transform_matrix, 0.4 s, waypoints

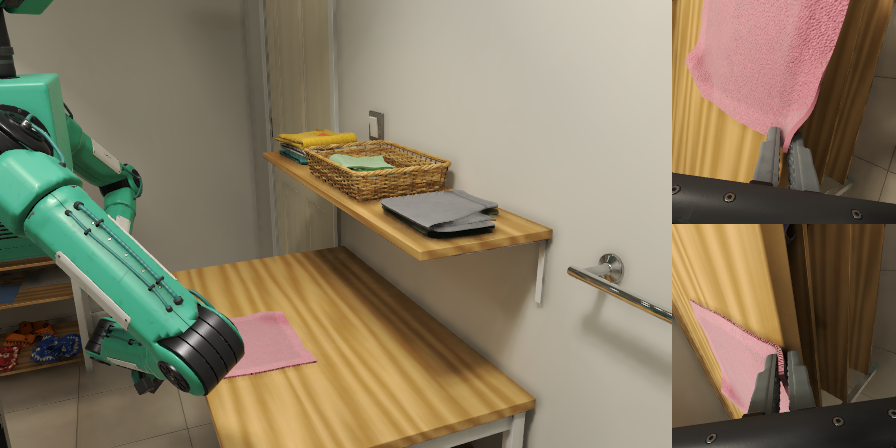R 331 -86 11, 73 16 -66, -67 -1 -74, 8. L 331 166 13, 72 -18 -67, -68 0 -74, 9. Base. Camera 228 -1192 679, 34 89 -30, 93 -37 -2
right matrix: 0.129 -0.670 0.731 0.331 -0.986 -0.011 0.164 -0.086 -0.102 -0.743 -0.662 0.011; gripper: 0.008
left matrix: -0.128 -0.678 0.724 0.331 -0.984 -0.005 -0.178 0.166 0.124 -0.735 -0.667 0.013; gripper: 0.009
base: 0.000 0.000 0.000

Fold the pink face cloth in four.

right matrix: 0.126 -0.689 0.714 0.331 -0.987 -0.011 0.163 -0.085 -0.104 -0.725 -0.681 0.017; gripper: 0.003
left matrix: -0.124 -0.697 0.706 0.331 -0.984 -0.003 -0.176 0.167 0.125 -0.717 -0.685 0.018; gripper: 0.004
base: 0.000 -0.001 0.000
